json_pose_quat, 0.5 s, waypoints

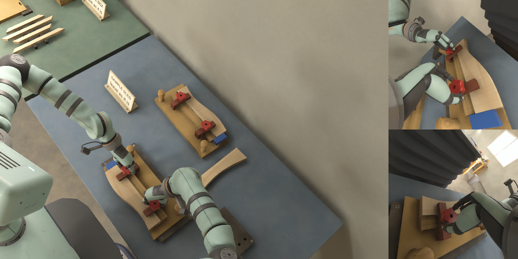R 343 -6 891, 0 0 -100, -71 71 0, 20, tips 13 17 104, 14 63 105, 5 37 56. L 343 155 892, 0 0 -100, -28 96 0, 20, tips 12 -18 104, 11 -64 105, 6 -37 55. Base. Camera 122 -372 2066, 37 36 -86, 76 -65 5
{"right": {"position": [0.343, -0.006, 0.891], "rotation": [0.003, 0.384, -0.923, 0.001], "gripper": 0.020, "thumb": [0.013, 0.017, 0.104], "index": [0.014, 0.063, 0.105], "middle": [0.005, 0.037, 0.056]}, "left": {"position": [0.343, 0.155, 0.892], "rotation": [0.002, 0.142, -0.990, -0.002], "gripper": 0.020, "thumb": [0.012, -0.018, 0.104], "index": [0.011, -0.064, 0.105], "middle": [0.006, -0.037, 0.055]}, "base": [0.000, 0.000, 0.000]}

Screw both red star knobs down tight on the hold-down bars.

{"right": {"position": [0.342, -0.006, 0.891], "rotation": [0.002, -0.071, -0.997, 0.001], "gripper": 0.006, "thumb": [0.014, 0.036, 0.099], "index": [0.015, 0.042, 0.100], "middle": [0.005, 0.038, 0.052]}, "left": {"position": [0.344, 0.155, 0.892], "rotation": [-0.001, -0.283, -0.959, 0.003], "gripper": 0.006, "thumb": [0.014, -0.031, 0.101], "index": [0.015, -0.046, 0.101], "middle": [0.006, -0.038, 0.052]}}
